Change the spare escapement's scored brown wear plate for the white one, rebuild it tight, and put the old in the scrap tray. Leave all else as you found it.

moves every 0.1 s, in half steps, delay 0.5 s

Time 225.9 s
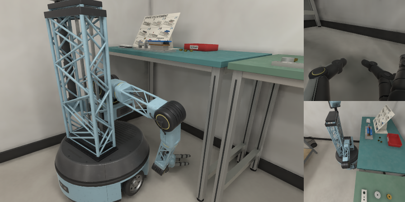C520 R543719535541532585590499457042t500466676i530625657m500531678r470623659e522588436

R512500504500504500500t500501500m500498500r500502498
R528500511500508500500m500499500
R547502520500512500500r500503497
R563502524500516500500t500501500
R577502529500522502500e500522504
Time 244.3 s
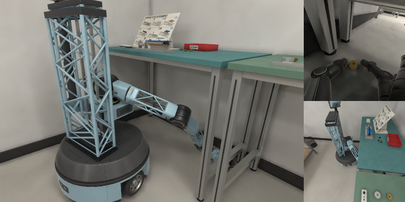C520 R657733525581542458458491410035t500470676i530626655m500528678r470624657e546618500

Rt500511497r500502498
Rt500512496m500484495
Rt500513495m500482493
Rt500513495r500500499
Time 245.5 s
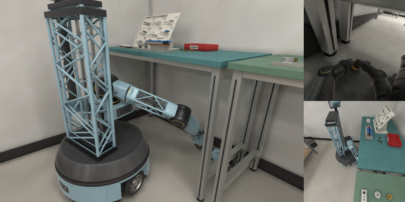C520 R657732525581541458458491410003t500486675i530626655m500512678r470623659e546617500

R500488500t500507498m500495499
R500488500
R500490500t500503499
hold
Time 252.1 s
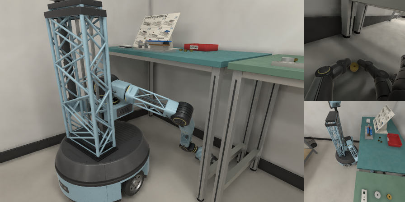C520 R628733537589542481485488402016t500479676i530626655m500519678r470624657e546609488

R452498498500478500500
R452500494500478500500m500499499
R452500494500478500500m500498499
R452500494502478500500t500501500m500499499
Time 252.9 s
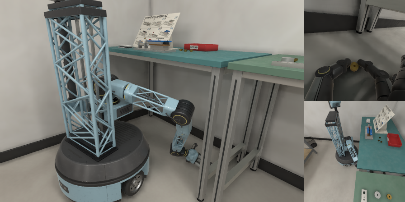C520 R609733538590543507514488402017t500479676i530626655m500519678r470625657e545603479

R455502484500478500500
R457500482500478500500m500499500
R457500480502478500500
R455500476502478500500m500498499
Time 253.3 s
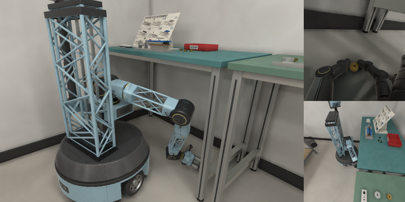C520 R598733536588542521529488405016t500479676i530627655m500519678r470625657e544600474

R457500476500478500500t500499500m500498498
R459500476500478500500m500497498
R461500474500478500500m500498498
R467500477500482500500t500500499m500499499
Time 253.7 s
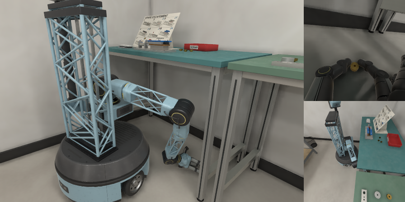C520 R588733533583542536545488411016t500480676i530627655m500519679r470625657e542597467

R477500483500486500500t500501499m500501500
R484500489500490500500t500502499m500502502
R492500494m500503503
R496500496
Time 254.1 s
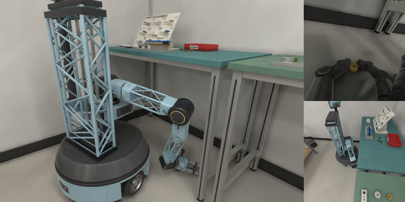C520 R580733529577542547556488418016t500479676i530627655m500518677r470625657e540595464

Rm500499500
R500500500t500500501
hold
Rm500499499
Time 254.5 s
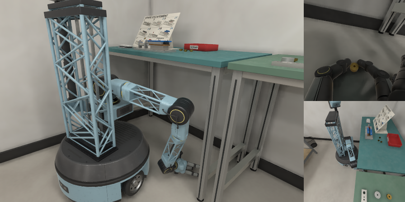C520 R575733526573542554564488424017t500479675i530627655m500519678r470625657e539593462

Rm500499499
Rm500499499
Rm500499499
hold
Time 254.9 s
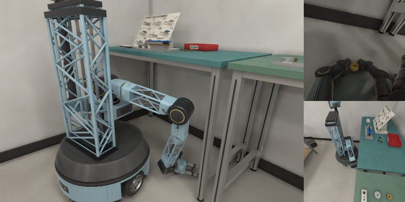C520 R575733525573542554564488424017t500479676i530627655m500519679r470625657e539593461

hold
hold
Rm500500501
hold
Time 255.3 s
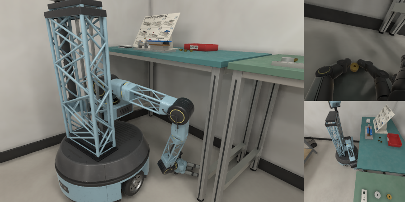C520 R575733525573542554564488424016t500479676i530627655m500518678r470625657e539593461

B498500501
B496500501
B494500502
B493500502
Rm500500499 B492500503
B491500503
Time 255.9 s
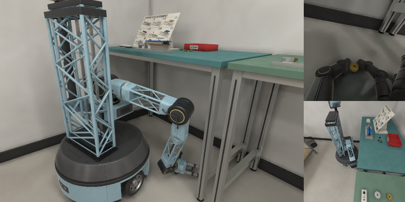C520 R575733525573542554564488424016t500479676i530627655m500519678r470625657e539593461

B490500503
B490500503
B490500503
B489500503
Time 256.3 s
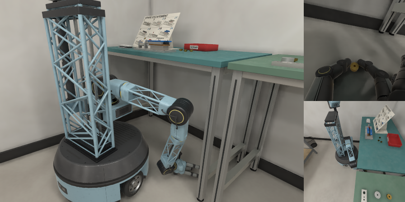C520 R573733524572542555564488424016t500479676i530627655m500519679r470625657e538593460

B489500503
B490500503
B491500502
B491500502
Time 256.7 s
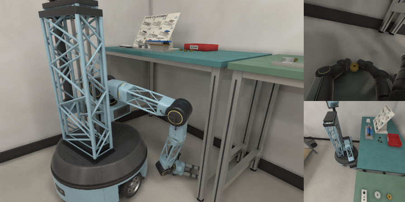C520 R570733522572542555565488425017t500479676i530627655m500519678r470625657e536593458

B492500502
B493500502
B495500501
B497500501
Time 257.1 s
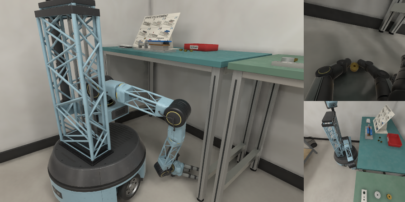C520 R568733520572542556565488425017t500479676i530627655m500519678r470625657e534593456

hold
B495500502
B483500505
B467500509
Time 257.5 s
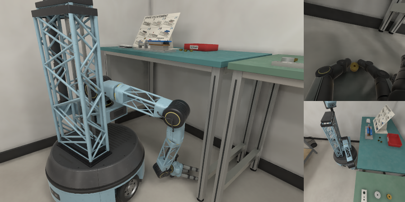C520 R565733518571542556566488426017t500479676i530627655m500519678r470625657e532593453

Rm500499501 B453500513
B446499515
Rm500499500 B444499517
Rm500498499 B448499514
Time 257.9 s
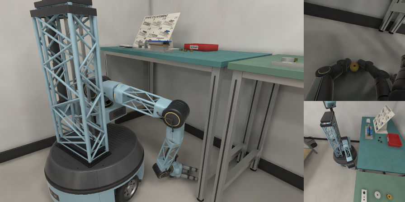C520 R564734517571542557566488426017t500479676i530627655m500519678r470625657e531593452

B458500511
Rt500500499m500498498 B473500507
hold
Rm500499499
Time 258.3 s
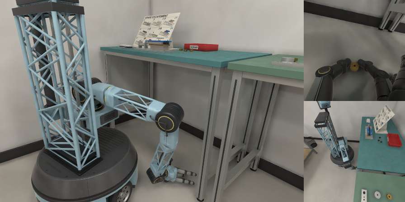C520 R551733506568542560569488429017t500479676i530627655m500519679r470625657e520593439

Rt500501499m500501500
Rm500502502
Rm500503502
Rt500500501m500501501
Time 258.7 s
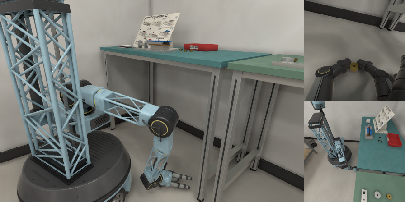C520 R543733499567542561571488430015t500479676i530627655m500518677r470625657e515593432

hold
hold
hold
R502496502i500498502r500501499
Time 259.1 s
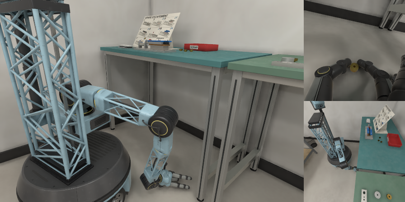C520 R543733499567542561571488430016t500479675i530627655m500519678r470625657e515593432

R504492504t500496500m500503500
R506484506t500492500m500507500
R504476504t500491500m500508500r500501499
R500460504
R496444504
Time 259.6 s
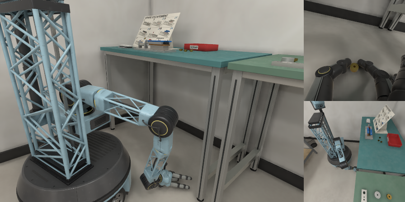C520 R543733499567542561571488430017t500479676i530627655m500520678r470625657e515593432

R490432506
R486428505
R486438503
R488452504
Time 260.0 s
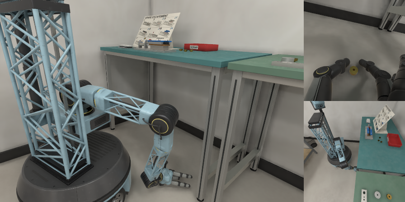C520 R544730500567542561571488430028t500474676i530625657m500525678r470624658e515590432

R492474504
R498490502
hold
hold
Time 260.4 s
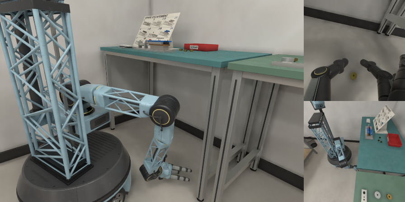C520 R542717501567543561571488430034t500470676i530625657m500528678r470624658e516578432

hold
hold
R500500504500498502500
R498502508498496502500e500496500
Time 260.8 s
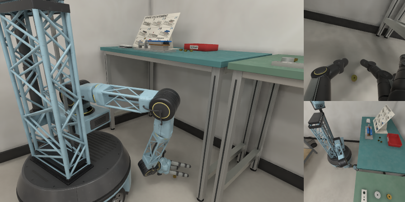C520 R541711501567542561571488430034t500470676i530625657m500528678r470624658e516572431

R497504514498494504500e498496496
R495506518498492506500e498494496
R495506522496490506500e502492506
R493508524496488508500e502486504
R493510528494486510500e502486506
R491510528494484510500e502486506
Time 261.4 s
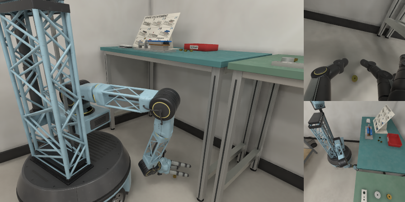C520 R541711502566543562572488431034t500470676i530625657m500528678r470624658e516571431

R489510530492482512500e502484508
R489510530490480512500e500484504
R487510530488480512500e500482504
R485510527488480512500e502480508
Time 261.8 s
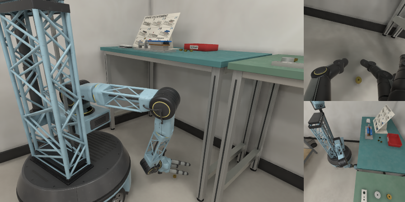C520 R539713507558548565578491438035t500470676i530625657m500528678r470624658e516569432

R485510525485478513500e502478510
R485508521483476513500e500476506
R485508517482476511500e500478506
R487508514480476511500e502478512
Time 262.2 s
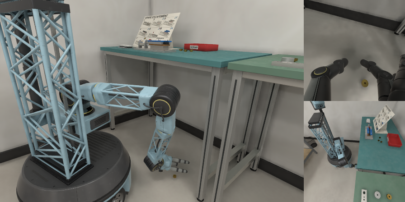C520 R537716514546556569585493449035t500470676i530625657m500528678r470624658e516566433

R490506508478476509500e502474512
R492504502476478509500e500472508
R492502496476478509500e500478510
R496502492476478507500e500476508
